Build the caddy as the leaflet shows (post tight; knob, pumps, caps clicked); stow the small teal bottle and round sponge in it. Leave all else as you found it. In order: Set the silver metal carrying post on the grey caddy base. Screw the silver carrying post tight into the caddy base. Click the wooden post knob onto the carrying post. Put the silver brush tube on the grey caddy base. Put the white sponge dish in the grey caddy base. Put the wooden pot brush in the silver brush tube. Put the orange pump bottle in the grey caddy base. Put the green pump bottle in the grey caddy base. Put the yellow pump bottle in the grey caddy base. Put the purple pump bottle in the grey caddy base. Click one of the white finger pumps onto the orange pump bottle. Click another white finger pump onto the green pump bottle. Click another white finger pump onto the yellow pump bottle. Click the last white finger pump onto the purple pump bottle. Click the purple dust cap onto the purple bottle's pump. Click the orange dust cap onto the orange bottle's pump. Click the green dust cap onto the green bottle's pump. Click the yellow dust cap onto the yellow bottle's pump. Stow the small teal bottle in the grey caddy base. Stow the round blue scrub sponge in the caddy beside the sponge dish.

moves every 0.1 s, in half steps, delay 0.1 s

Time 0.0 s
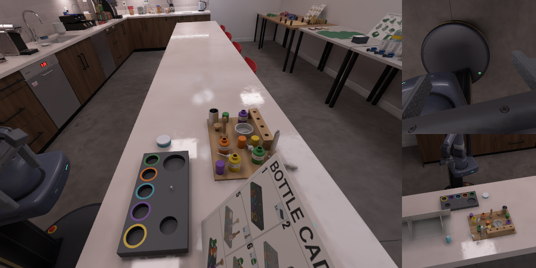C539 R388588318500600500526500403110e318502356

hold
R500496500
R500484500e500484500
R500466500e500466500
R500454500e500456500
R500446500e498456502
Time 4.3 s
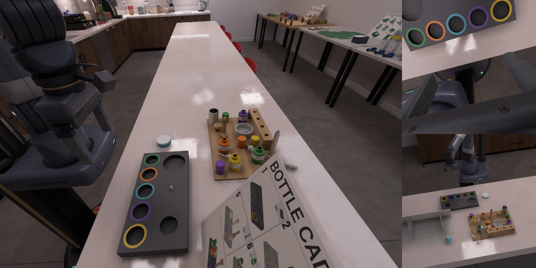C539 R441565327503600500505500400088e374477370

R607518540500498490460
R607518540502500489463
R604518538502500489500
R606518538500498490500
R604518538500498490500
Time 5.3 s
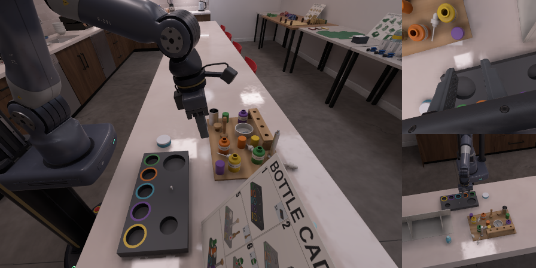C539 R499575348518598501507500400033e412486363

R606516538500498490500
R606518538500500490500
R606518538502500489500
R606518538502498489500
R606518538500498490500
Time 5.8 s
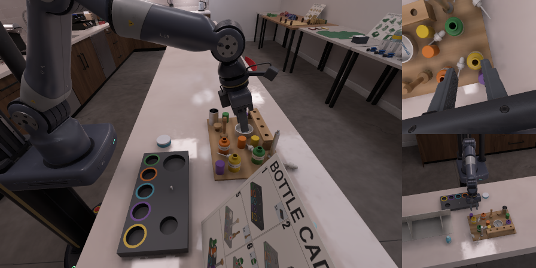C539 R527580359526597502508500400033e432499365

R604518536500500490500
R600520535500500490500
R576528525501500492500
R551534515
R525524506
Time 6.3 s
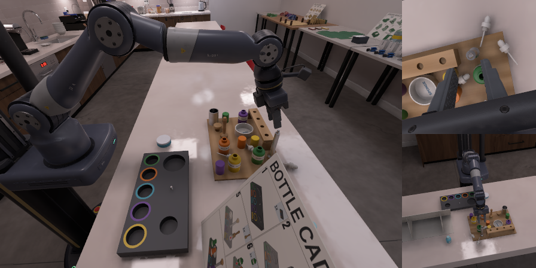C539 R553586368532595503508500400033e451519369

R506508501
hold
R498498498500500498500
hold
hold
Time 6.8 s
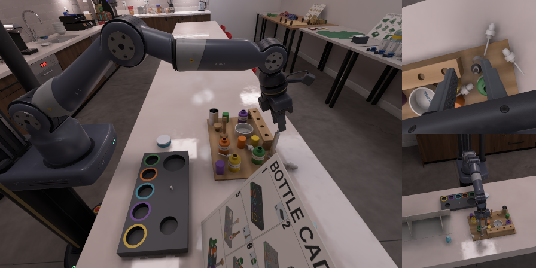C539 R557590369534594503508500400033e453524370

hold
hold
R498496498
hold
R498496498
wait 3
R492512491
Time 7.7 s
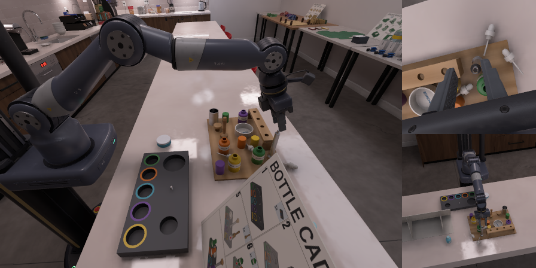C539 R557589369534594503508500400033e453524370

R489528486
R496540489
R503546495
R506548499
R504542499
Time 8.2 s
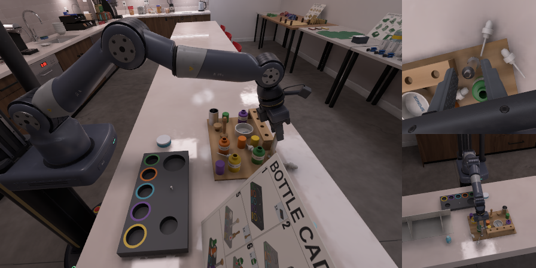C539 R557599367534594503508500400033e454525369

R502526500
R500510500
hold
hold
R498498498500500500466
hold
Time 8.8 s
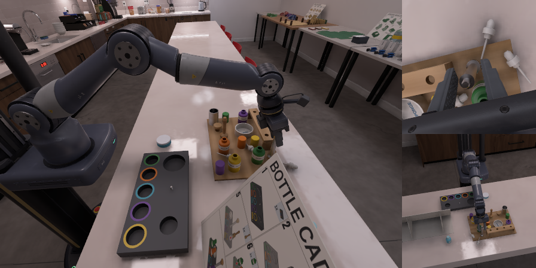C539 R558604367534594503508500400033e456529369

hold
hold
hold
hold
R498494500
R498472500
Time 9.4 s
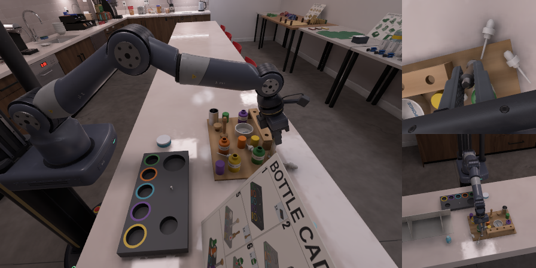C539 R558604367534594503508500400015e456529369

R498444498
R493420495
R484408489
R463412474
R440428458
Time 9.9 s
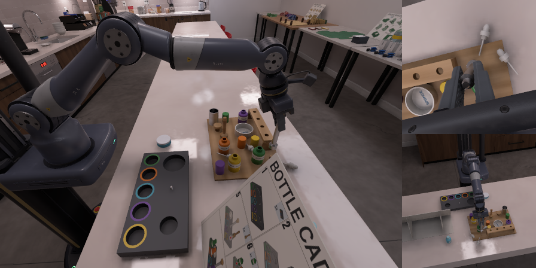C539 R555586366534594503508500400015e452522368

R421456445
R410482441
R404496442
R401496447
R399498449
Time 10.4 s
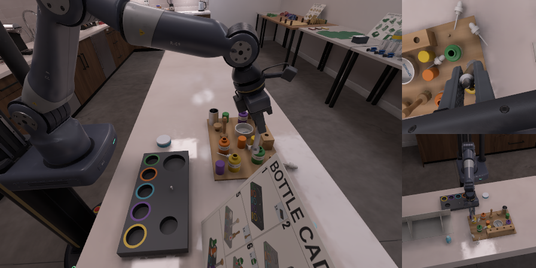C539 R533579351534594503508500400015e435501363

R399498455
R395498460
R394496466
R391498469
R390498473
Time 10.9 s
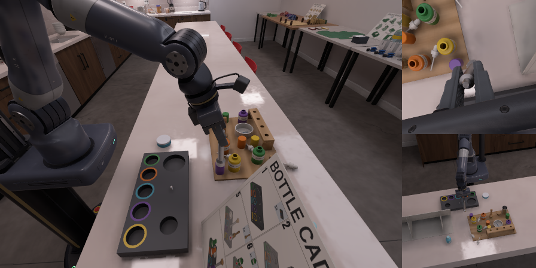C539 R505579340535594503508500400015e415488360

R391498479
R393502483
R404524487
R419548488
R450560493
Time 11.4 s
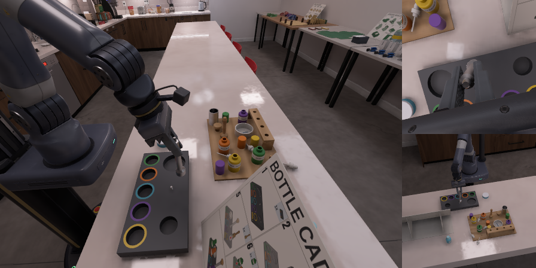C539 R477583335535594503508500400015e395480362

R477560496
R490540500
hold
hold
R500498500
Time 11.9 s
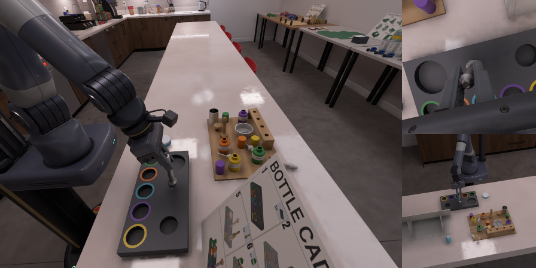C539 R472593334534594502508500400015e397481360

hold
hold
R500500500
hold
R500500500
R500500500
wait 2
R491502497
R487504494
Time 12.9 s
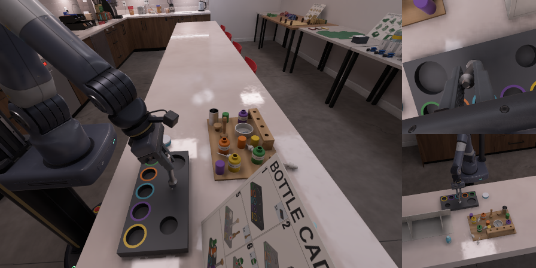C539 R473593334534594503508500400015e397481360

R489506496
R496506499
R498508500
R500508500
R500508500
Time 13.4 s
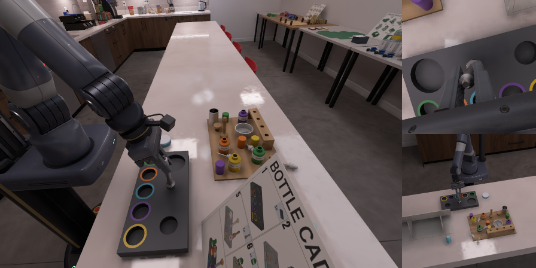C539 R471595334534594502508500400015e397481359

R498508500
R498508500
R500506500500502500500
R500502500500516500500
R500502500500532500500
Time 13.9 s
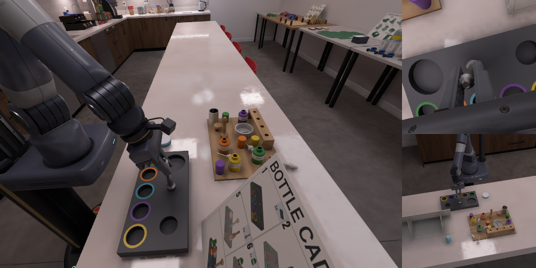C539 R471597334534594502506500400015e399482358

R500502500500538500500
R500502500500538500500
R500502500502540500500
R500502500502540500500
R500502500500540500500
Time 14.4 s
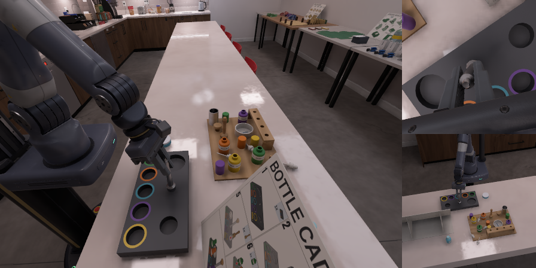C539 R471597333532594490471500404015e398481361

R500502502500538500500
R500502502502540500500
R500502502502536500500
R500502502500524500500
hold
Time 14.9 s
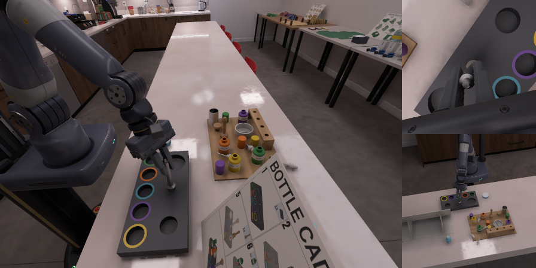C539 R471597333527594479440500420015e400481362

hold
hold
R501502504500500500515
hold
hold
hold
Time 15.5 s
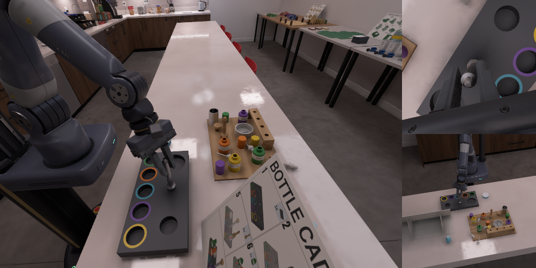C539 R471598333527594479439500421026e400482363

R498500498505500505500
R498500498513500514500
R498500498518500521500
R498500498519500525500
R496498499519500525500
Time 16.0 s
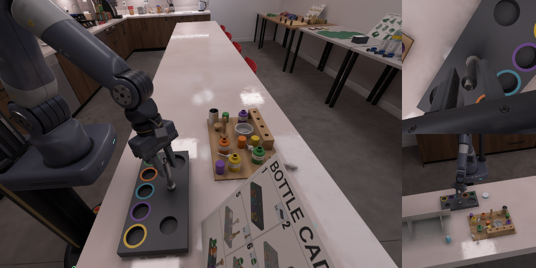C539 R471598333518597486439500421030e403483361

R496498501519500525500
R496498501514476520500
R498500500506434509500
R498500500500404502500
R498500500500394500500
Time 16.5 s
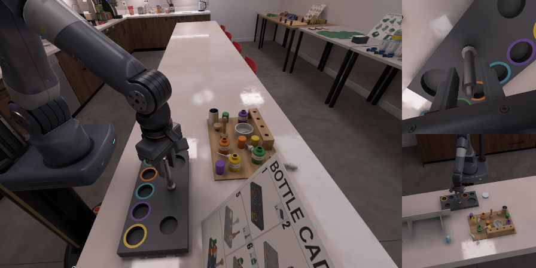C539 R470597333500600500459500409030e409486357

R500500500500392500500
R500498498500392500500
R500498500500392500500
R498500500500394500500
R498500500500392500500
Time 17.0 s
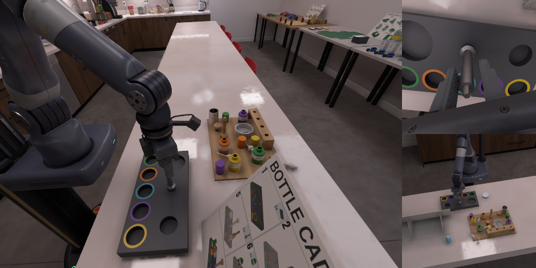C539 R470597333500600500554500416030e409486357

R498500498500392500500
R500498500500418500500
R500498500500460500500
hold
hold
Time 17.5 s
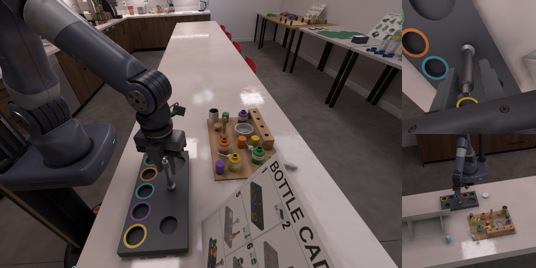C539 R470597333500600500598500479030e409486357

R496500503
R494502503500500500470
R496500503
hold
hold
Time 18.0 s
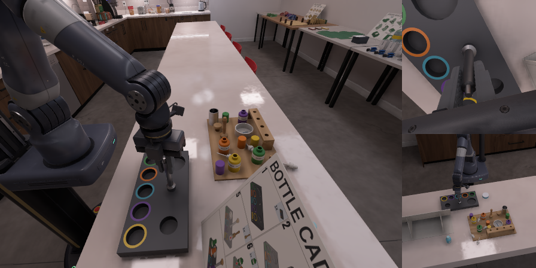C539 R470598334500600500598500479015e409486357

hold
R498500500
R498502500500508500500
R498502500500542500500
R498502500500580500500
R498502500500600500500
R498502500500606500500
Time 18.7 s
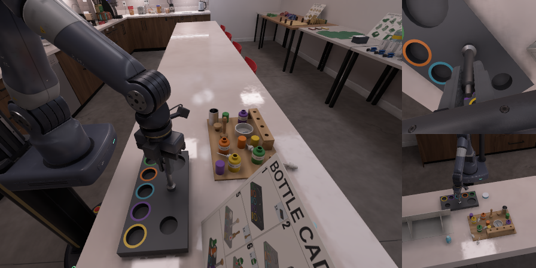C539 R469598334500600500587500451015e409485357

R498502500500604500500
R498502500500604500500
R498502500500604500500
R498502500500602500500
R498502500500602500500
